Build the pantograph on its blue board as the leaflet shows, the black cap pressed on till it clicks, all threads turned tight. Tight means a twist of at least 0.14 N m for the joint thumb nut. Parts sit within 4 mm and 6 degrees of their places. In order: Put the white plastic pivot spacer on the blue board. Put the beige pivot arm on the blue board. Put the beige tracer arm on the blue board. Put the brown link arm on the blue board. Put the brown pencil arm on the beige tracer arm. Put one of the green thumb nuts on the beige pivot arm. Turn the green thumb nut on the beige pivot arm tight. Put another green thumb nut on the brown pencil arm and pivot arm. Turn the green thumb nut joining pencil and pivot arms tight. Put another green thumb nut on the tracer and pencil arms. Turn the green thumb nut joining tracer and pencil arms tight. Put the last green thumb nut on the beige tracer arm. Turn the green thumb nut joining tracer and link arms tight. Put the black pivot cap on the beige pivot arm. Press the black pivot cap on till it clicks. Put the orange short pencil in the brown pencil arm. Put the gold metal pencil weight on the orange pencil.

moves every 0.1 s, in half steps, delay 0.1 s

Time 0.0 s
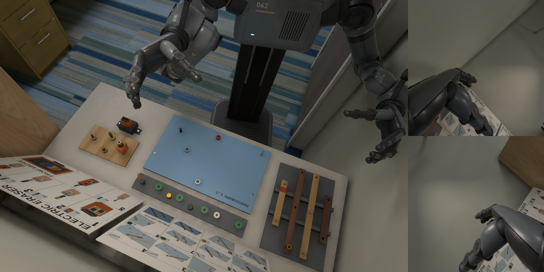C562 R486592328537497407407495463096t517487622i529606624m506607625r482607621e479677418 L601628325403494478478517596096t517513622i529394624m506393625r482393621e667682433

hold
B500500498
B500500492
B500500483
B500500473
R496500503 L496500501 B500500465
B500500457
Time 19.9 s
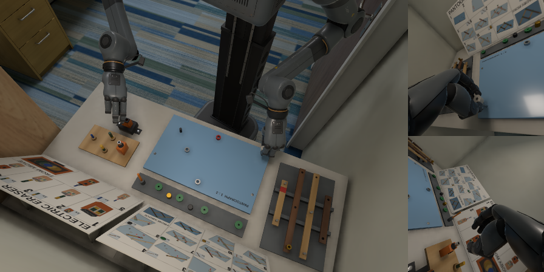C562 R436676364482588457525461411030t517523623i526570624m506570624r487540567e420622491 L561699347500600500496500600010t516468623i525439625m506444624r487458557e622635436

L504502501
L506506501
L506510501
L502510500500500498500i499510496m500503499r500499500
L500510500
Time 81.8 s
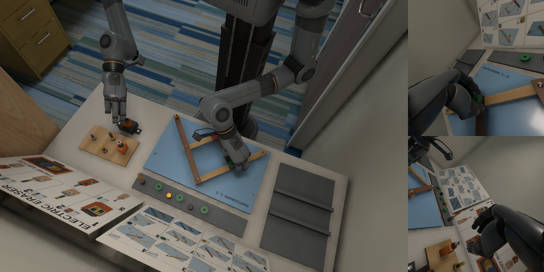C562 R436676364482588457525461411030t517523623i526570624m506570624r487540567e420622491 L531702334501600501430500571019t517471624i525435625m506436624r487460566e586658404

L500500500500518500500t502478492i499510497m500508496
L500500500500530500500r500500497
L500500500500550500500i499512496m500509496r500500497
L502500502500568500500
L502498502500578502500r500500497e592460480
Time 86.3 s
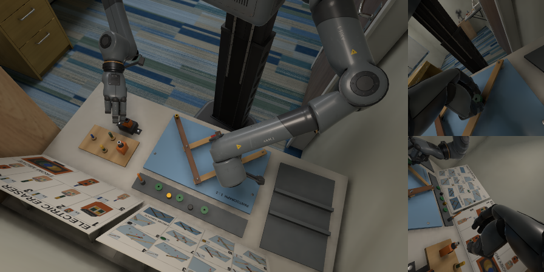C562 R436676364482588457525461411030t517523623i526570624m506570624r487540567e420622491 L530702334500600500484500401015t518468623i525436624m506438623r486458557e590608341

L500500500500498500500t500491498i500505499m500503499
L500500500500496500500t500501500i500499500m500500499
L500498500500492500500m500499500
L500496502500484500500t500501500i500499500m500499500
L500494502500464500500t500501500i500498500m500498500
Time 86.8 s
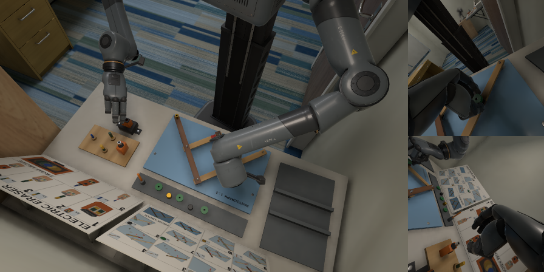C562 R436676364482588457525461411030t517523623i526570624m506570624r487540567e420622491 L530702334500600500487500401018t518470623i525434625m506437624r486458557e591608341

L500492502500442500500t500503500i500497500m500497500
L500492500500418500500t500504500i500497500m500497500
L502496502500398500500t500502500i500499500e569468523
L502498502500390500500
L500498500498390502500t500501500m500499500r500501503
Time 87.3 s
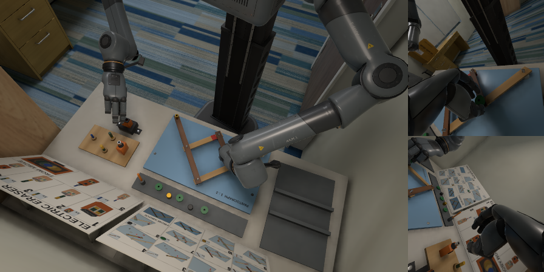C562 R436676364482588457525461411030t517523623i526570624m506570624r487540567e420622491 L530700334501600500547499412026t518474623i526431625m506433624r486458557e603603345

L500500500498408502500m500498500r500502506
L500500502500428502500t499502500i500499500r500502506
L500500500500436500500m500499501r500501506
L500502500498440500500
L498500502498448502500
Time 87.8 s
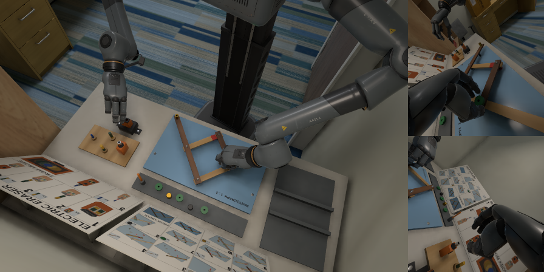C562 R436676364482588457525461411030t517523623i526570624m506570624r487540567e420622491 L530700333502600500596498473028t517476623i526431625m506431624r487460564e615595351

L499498504500454502500r500500501
L499500504500456502500e540542546
L499502504498456502500
L498502502498448500500
L498500500498432500500m500499500
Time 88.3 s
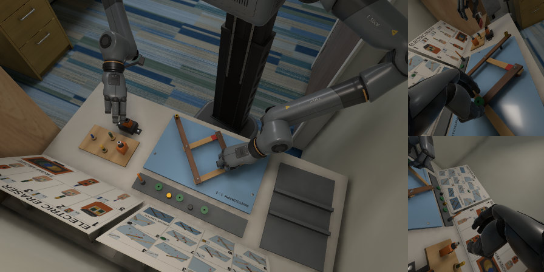C562 R436676364482588457525461411030t517523623i526570624m506570624r487540567e420622491 L530700334501600501598499518029t517476623i526430625m506431625r487460566e623601360

L500500498498418498500
L502500498498404498500
L503500495496392499500
L503500495496386499500e442622601
L502502498498386498500
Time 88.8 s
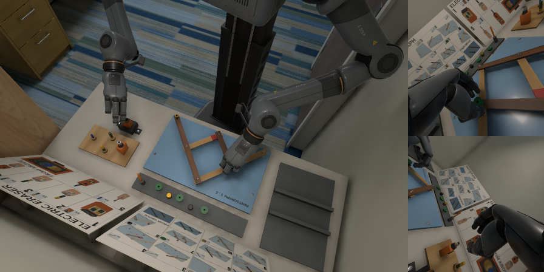C562 R436676364482588457525461411030t517523623i526570624m506570624r487540567e420622491 L530700334500600501556499583029t517476623i526430625m506430625r487460566e625630386

L500506500499388496500
L500506500499388496500e382582545
L498506500497386496500
L498508502499390496500e370550520
L499506504500426498500e410526507
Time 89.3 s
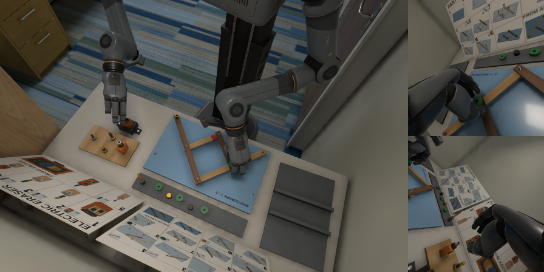C562 R436676364482588457525461411030t517523623i526570624m506570624r487540567e420622491 L531702333500600501455499590029t517476623i526430625m506430625r487460566e598654402

L498502502500470498500
hold
hold
hold
hold
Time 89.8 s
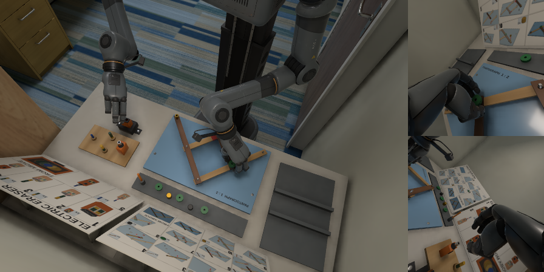C562 R436676364482588457525461411030t517523623i526570624m506570624r487540567e420622491 L531702334500600501429500570029t517476623i526430625m506430625r487460566e587657403

Lt500496500i500505500m500505500
L500498500500502498500m500506500
Lt500496500i499505500m500506500
L502500500500504500500t500496500i500504500m500505500
L500500502500506500500
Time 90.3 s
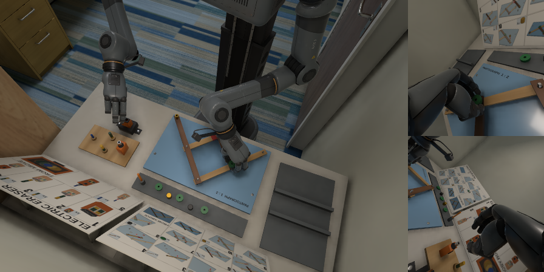C562 R436676364482588457525461411030t517523623i526570624m506570624r487540567e420622491 L531702334501600501429500571021t517473623i525435625m506435625r487460566e587657403

L500500502500510500500t501493498i500504499m500504498
L500500500500520500500t501485495i499507497m500507496r500500497
L500500500500534500500t502479493i499510496m500510495
L500500500500554500500i499510496r500500497
L502500500500570502500t501480494i499511497m500511496r500500497e584466483
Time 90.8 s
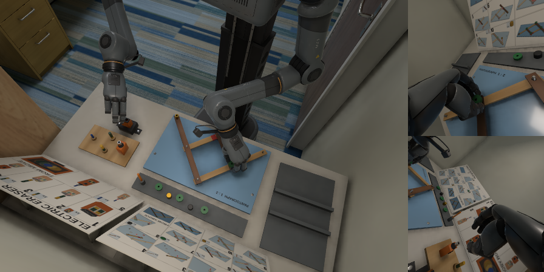C562 R436676364482588457525461411030t517523623i526570624m506570624r487540567e420622491 L531702334501600500442500581015t517470623i525437624m506438624r487460564e592656403

L502500500500578502500t501480493r500500497
L500498500500580500500r500500497
L500500500500580500500r500500497e583442465
L500500500500580502500t501481494m500510496
L500498500502580502500t501482494i499510497m500509496r500499498
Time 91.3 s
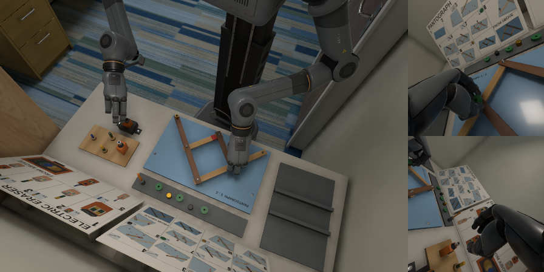C562 R436676364482588457525461411030t517523623i526570624m506570624r487540567e420622491 L531702334502600500509500600015t517469623i525438624m506438625r487460559e614644396

L500498500502580502500t501483495i499509497
L500500500500580502500t500484495m500508496r500499499e545412429
L498500500500580502500t500485495i499508497r500499499
L498500500502582502500t500485496m500507497r500499499
L498498500502580502500t501484495r500499499
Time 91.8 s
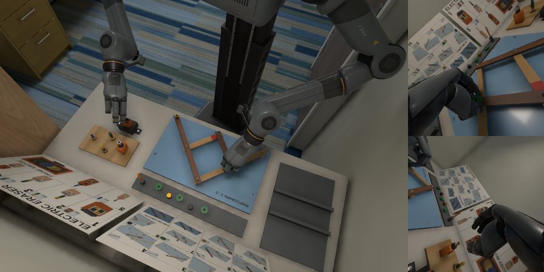C562 R436676364482588457525461411030t517523623i526570624m506570624r487540567e420622491 L531702334501600499574500567015t517470623i525438624m506438624r487459557e627623380

L500498498502570502500t501481494i499508498m500509497
L501500496502560502500t502480494r500499500e469422426
L500500498500554502500t502480493i499509497
L500500498500548500500
L501500496502542500500t501482494i499508497m500508496
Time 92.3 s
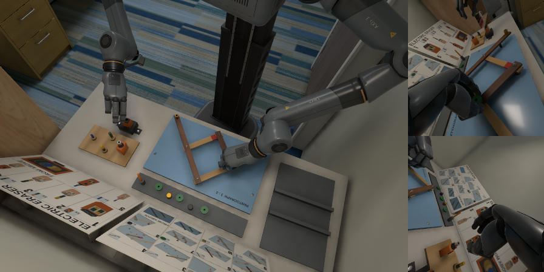C562 R436676364482588457525461411030t517523623i526570624m506570624r487540567e420622491 L530702334500600499600500510015t517470623i525438624m506439624r486457556e622600358

L501500496502540500500e463470464
L498498500500540500500
L496498503500534500500e491516495
L496498501502530500500t500481493i499510497m500509496
L498500498502528500500e494522499
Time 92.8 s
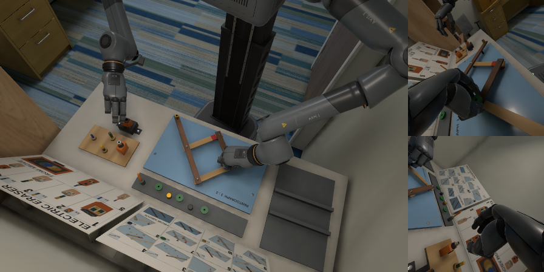C562 R436676364482588457525461411030t517523623i526570624m506570624r487540567e420622491 L530702334500600499596500474015t517470623i525438624m506439624r486457556e614594350

L496498499500526500500
L496498501500526500500
L498498498502532500500t501480493m500510496
L498500498502550500500
L498500498500564500500
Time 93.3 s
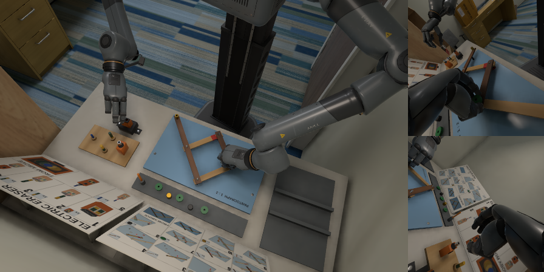C562 R436676364482588457525461411030t517523623i526570624m506570624r487540567e419622491 L530702334500600500586500449015t517470623i525438624m506438624r486457556e612599350

L498498498500554500500
L498498498500538500500
L498500498500530500500
L498500500500528500500
L498498498500526498500
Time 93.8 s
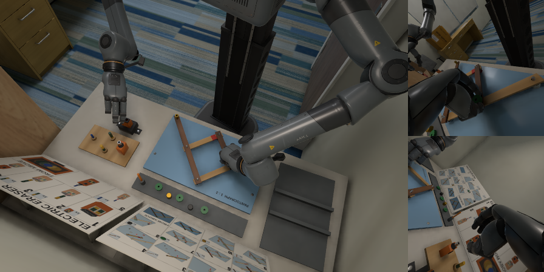C562 R436676364482588457525461411030t517523623i526570624m506570624r487540567e420622491 L531702334499600500557501418015t517469623i525438624m506438624r486457556e605604347

L498500498500530498500t500481494
L498500500500550500500e463510484
L498500500500570500500
L498500498500580500500
L496500499500574500500
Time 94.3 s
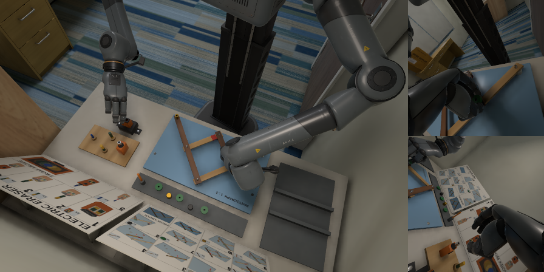C562 R436676364482588457525461411030t517523623i526570624m506570624r487540567e419622491 L531702334499600500519500402015t517470623i525438624m506438624r486457556e597607344

L496498501500544498500t501482494i499509497m500509496
Lt501483495
hold
L498500500
Lt500488497i500506498m500506498
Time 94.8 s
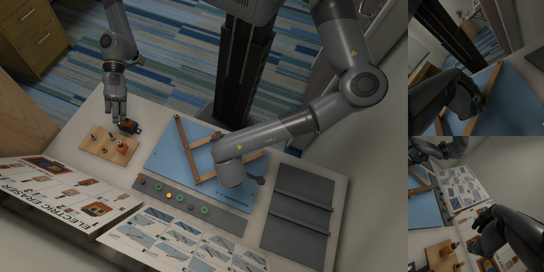C562 R436676364482588457525461411030t517523623i526570624m506570624r487540567e419622491 L530702334500600500485500401015t517470623i525438624m506438624r486457556e591609342

L498500500500498500500t500497499i500502499m500502499
L498500500500494500500t500501500i500499500m500499500
L500498500500490500500t500501500i500499500m500499500
L500496500500482500500t500502500i500499500m500498500
L500494500500462500500t500502500i500498500m500498500e525488506
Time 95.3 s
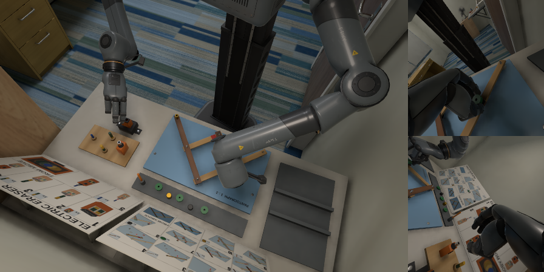C562 R436676364482588457525461411030t517523623i526570624m506570624r487540567e419622491 L530702334500600500490500400019t517472623i525435625m506436625r486457556e591609342

L500492500500440500500t500504500i500495500m500494500r500501502
L502492502500416500500t500504500m500495500r500502506
L502496502500396500500r500503507e571466524
L502498502498388500500t500501500r500501506
L502500502498392500500r500500504
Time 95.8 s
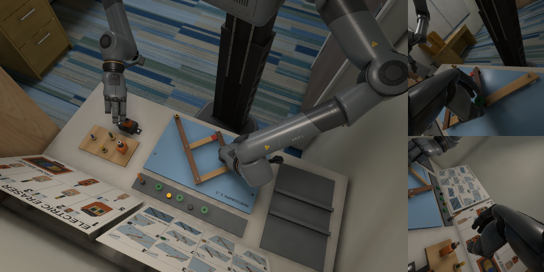C562 R436676364482588457525461411030t517523623i526570624m506570624r487540567e420622491 L530700334501600500559500419029t517476623i526430625m506431625r487460563e604604346

L500500502500412502500r500500503
L500500500500430502500
L502502500498438500500
L502502500498442500500
L498500502500450502500
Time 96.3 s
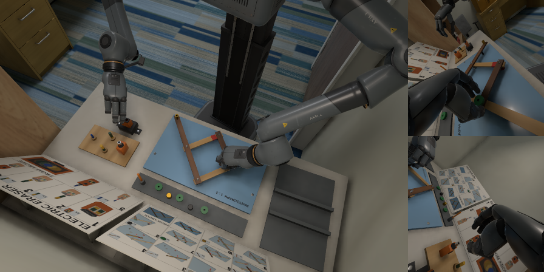C562 R436676364482588457525461411030t517523623i526570624m506570624r487540567e420622491 L530700333501600500598499480029t517476623i526430625m506430625r487460567e616595352

L497498505500454502500e532524533
L497500505498456502500
L501502504498456500500
L500500502498448500500
L498500500498430500500
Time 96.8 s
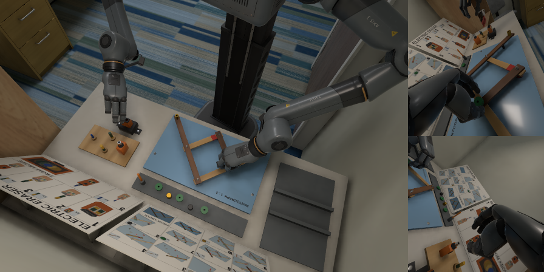C562 R436676364482588457525461411030t517523623i526570624m506570624r487540567e419622491 L530700334501600500597499523029t517476623i526430625m506430625r487460567e624602361

L500502498498414500500
L503500495498400498500
L503500495498392498500
L502500498496388499500
L502502500497386496500e409610583
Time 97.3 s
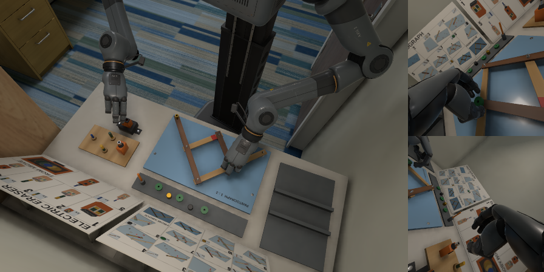C562 R436676364482588457525461411030t517523623i526570624m506570624r487540567e419622491 L531700333500600501545499589029t517476623i526430625m506430625r487460567e625632388

L500504500499386496500
L498508500499388496500
L500510500499388496500e369560529
L498508502499392496500e373542516
L498504502499430496500
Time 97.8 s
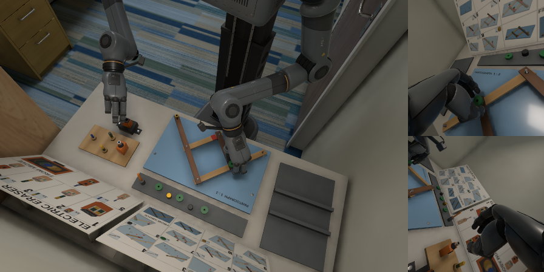C562 R436676364482588457525461411030t517523623i526570624m506570624r487540567e419622491 L531702334500600501445499583029t517476623i526430625m506430625r487460567e596655404

L496502503500474498500
L500500502
hold
hold
hold
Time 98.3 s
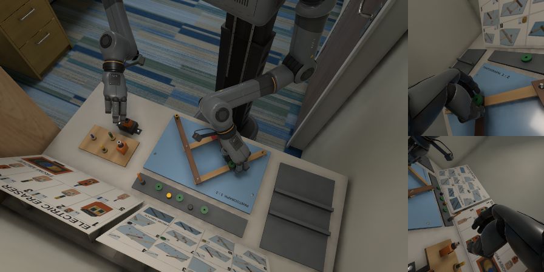C562 R436676364482588457525461411030t517523623i526570624m506570624r487540567e420622491 L531702334501600501428500570029t517476623i526430625m506430625r487460567e585658405

Lt500496501i500505500m500506500
L500500500500502498500
Lt500496500i499505500m500506500
L500500500500504500500t500494500i500505500m500504500
L500500500500506500500t501493498i500503499m500503498
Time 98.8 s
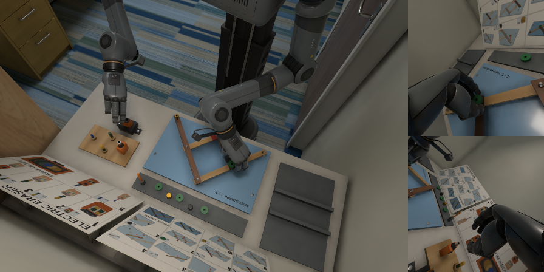C562 R436676364482588457525461411030t517523623i526570624m506570624r487540567e420622491 L531702334502600500429501571020t517473624i525435625m506437625r487460567e585658405

L500500500500510500500t501485496i499507498m500507497r500500497
L500500500500520500500t502479493i499510497m500509496
L500500500500534502500i499511496m500509496r500500497
L500500500500554502500m500509496r500500497
L500500500500570500500r500500497e584470483
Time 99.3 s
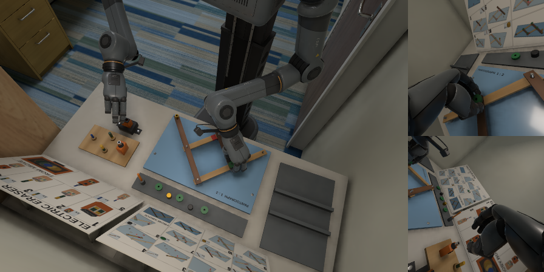C562 R436676364482588457525461411030t517523623i526570624m506570624r487540567e420622491 L531702334501600500446500584015t517469623i525436624m506438624r487460563e591656405

L500500500500578500500i499510497r500500497
L500500500502580500500r500500497
L500500500500580500500
L500500500500580502500m500508497r500499498e580434458
L498500500500580502500
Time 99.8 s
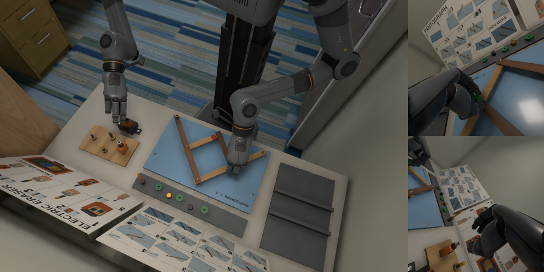C562 R436676364482588457525461411030t517523623i526570624m506570624r487540567e420622491 L531702334502600499516500599015t517469623i525437624m506439624r487460559e613646399

L498500498500580502500
L498498498502580502500t501482494i499509497r500499499
L498498500502580502500
L496500501500580502500
L498500500500576502500t502483494m500507497r500499499
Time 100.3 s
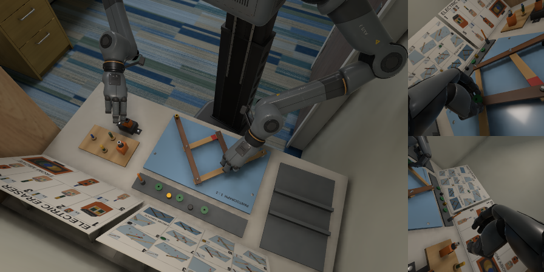C562 R436676364482588457525461411030t517523623i526570624m506570624r487540567e420622491 L531702334501600499579500561015t517470623i525437624m506439624r487458557e627625382

L500498498502554502500t502482494
L499498496502530500500t502481494
L498500500500498500500t502480493i499509497m500507497
L498500502
hold
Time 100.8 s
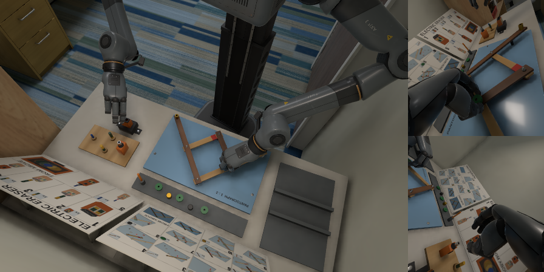C562 R436676364482588457525461411030t517523623i526570624m506570624r487540567e420622491 L531702334500600499594500535015t516470623i525437624m506439624r486457556e627610368

hold
hold
L498500500500500500500
L498500500500506500500t503479493i499510497m500508497
L498500498502516500500
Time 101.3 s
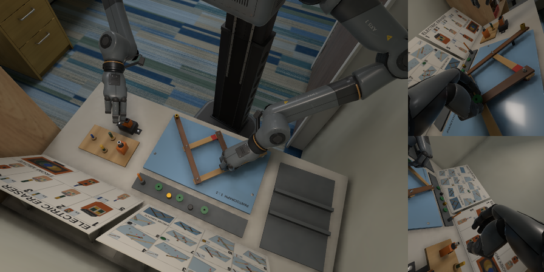C562 R436676364482588457525461411030t517523623i526570624m506570624r487540567e420622491 L531702334500600499594500535015t516470623i525437624m506439624r486457556e627611369

L498498498502528500500
L498500498502542500500
L498500498502548500500
L500498498502546500500
L500500498500542500500
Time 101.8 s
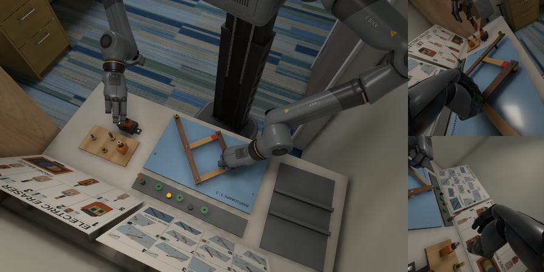C562 R436676364482588457525461411030t517523623i526570624m506570624r487540567e420622491 L530702334500600500600500502015t517470623i525437624m506439624r486457556e620599356

L500500498500542500500e469484473
L498500500502552498500e482512487
L499498504502568500500t500480493m500505498
L499500506502580500500t499481494i499514496
L501502508504582499500t499483494i499513496m500501500
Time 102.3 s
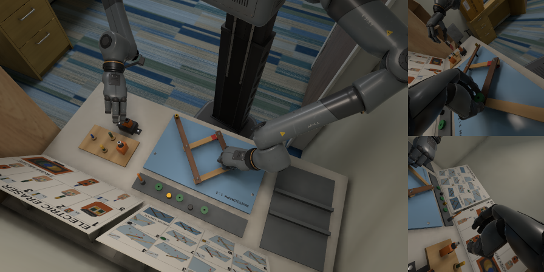C562 R436676364482588457525462411030t517523623i526570624m506570624r487540567e419622491 L530702332499600498589500454013t518468623i525433625m506444622r486457556e612596349

L504502513504568497500t501485495i499512496m500501499
L511502516501548496500t502489497i499511497m500500499
R507496505 L519500515501534496500i499511497m500501500
L523500514503528495500t503494499
L525502514503526495500t502508503i500504500m500493504r500502508
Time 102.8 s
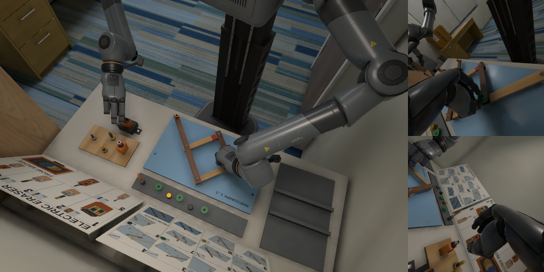C562 R435676364482588457525462411030t517523623i526570624m506570624r487540567e420622491 L527702332498600499557500418004t516461621i525435625m506445622r486457556e604602345

R507494503 L527502514503518495500t501510503m500493503
R507494503 Lt501510503i500504499
Lt500504501i500504499r500501504
L507498503500500500500t500499500i500505499 B500500500
Li500505498
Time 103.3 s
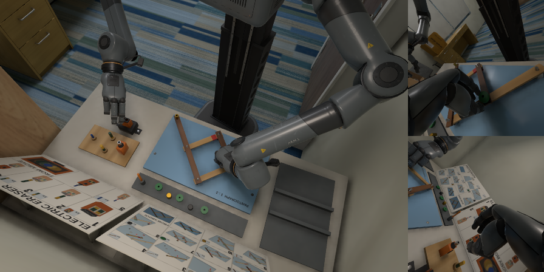C562 R435676364482588457525462411030t517523623i526570624m506570624r487540567e419622491 L526701332497600499550501413016t517470624i525436625m506438625r487460565e602604345

hold
R500498502
L500500500t501498499
R496502501 L500500500t501499499i500501499m500499500
R500500502 L509502503499500496500t501505499i501495500m500493500
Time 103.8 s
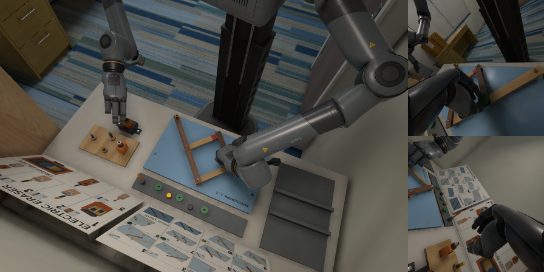C562 R436676364482588457525461411030t517523623i526570624m506570624r487540567e419622491 L527701333497600499550501413014t516469624i525439624m506438625r487460566e602604345

L519506507501496494500t501508499i501492500m500492500
L520504509501492494500t502508500i501492500
L509500505501486496500
R500500500 L502494500500468500500t500500501i500499501
L500492500500448500500
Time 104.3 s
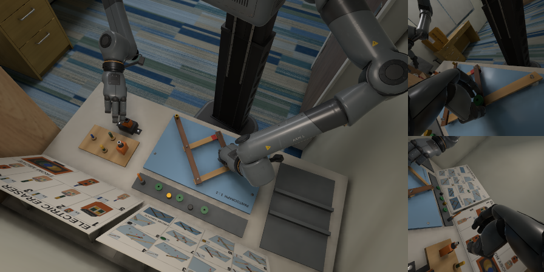C562 R435676365482588457525461411030t517523623i526570624m506570624r487540567e419622491 L530702334501600500557499418031t518478623i526430624m506430625r487460566e604603345

R504498499 L502492502500426500500t499498500e544464519
R504498499 L502496500498410500500e542456519
L502498500498420500500
L500498500500442502500
L498500500500454502500
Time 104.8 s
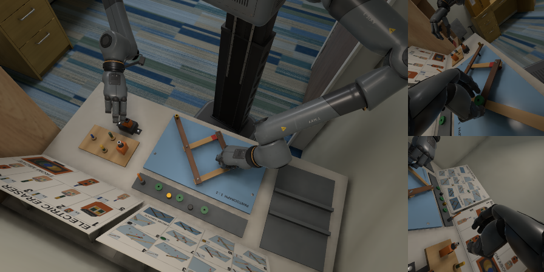C562 R436675364482588457525461411030t517523623i526570624m506570624r487540567e420622491 L530700334501600500596499472029t517476624i526430625m506430625r487460566e613594350

L498500500498456500500
L496500503498458500500e534526533
L499500506500454502500
L501500504500448502500
L500500500498446500500
